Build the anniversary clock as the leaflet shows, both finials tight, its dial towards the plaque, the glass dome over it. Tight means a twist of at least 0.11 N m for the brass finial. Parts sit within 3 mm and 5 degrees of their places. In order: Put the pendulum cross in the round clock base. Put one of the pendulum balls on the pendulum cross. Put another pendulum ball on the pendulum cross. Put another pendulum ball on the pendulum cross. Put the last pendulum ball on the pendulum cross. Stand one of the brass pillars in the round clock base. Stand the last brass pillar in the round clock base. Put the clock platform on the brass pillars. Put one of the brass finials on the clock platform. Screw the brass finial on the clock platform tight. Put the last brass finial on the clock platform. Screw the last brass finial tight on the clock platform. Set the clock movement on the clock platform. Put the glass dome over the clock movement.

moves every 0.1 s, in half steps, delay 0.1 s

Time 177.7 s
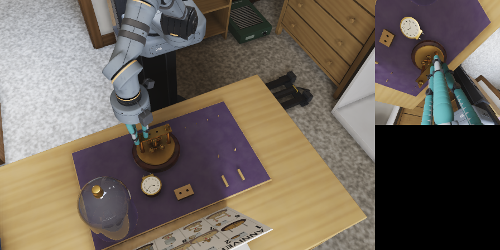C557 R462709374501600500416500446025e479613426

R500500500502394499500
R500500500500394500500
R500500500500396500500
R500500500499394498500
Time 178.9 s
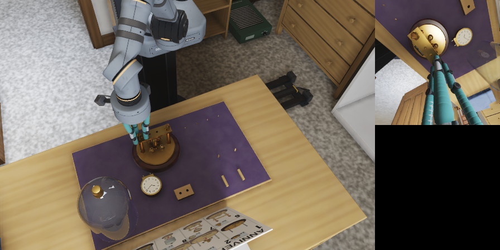C557 R462709374500600500552500415025e475610426

hold
hold
hold
hold
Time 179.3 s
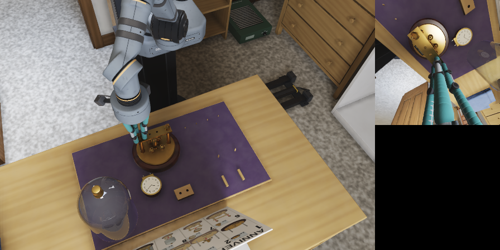C557 R462709374500600500553500415017e475610426

hold
hold
hold
R500500500500508500500
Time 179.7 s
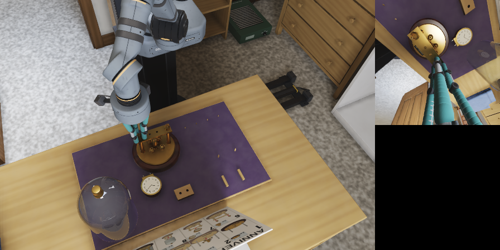C557 R462709374500600500553500415016e475610426

R500500500500524500500
R500502500500550500500
R500502500500580500500e512508500
R500502500500598500500
